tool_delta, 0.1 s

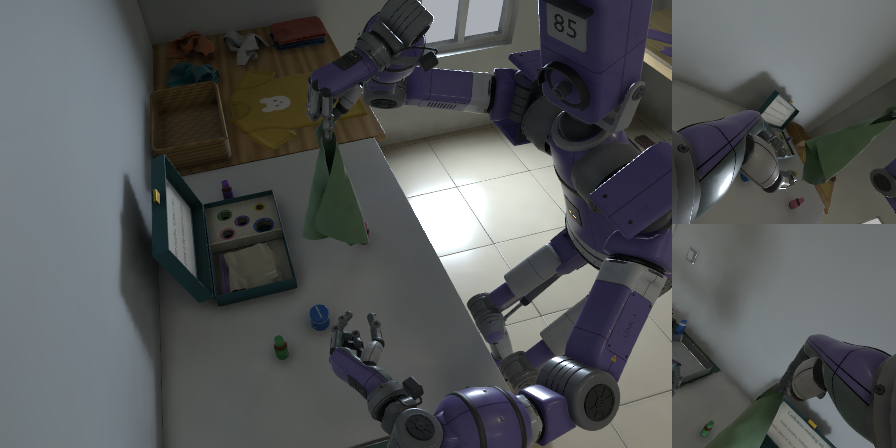R -44 499 685, -34 91 -23, -76 -41 -50, 0, tips 6 49 122, 19 40 122, 6 46 63, -11 43 56. L 5 741 483, 17 7 98, 98 -8 -17, 13, tips 15 -28 124, 15 -68 126, 6 -44 74, -10 -40 66. Base. Camera 971, -3 72 69, 100 5 0

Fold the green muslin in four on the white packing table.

Rt510509498i501494497m500499501r500500500 L500500500500500500499t500501500i500501500m500500500r500500500 B500500500
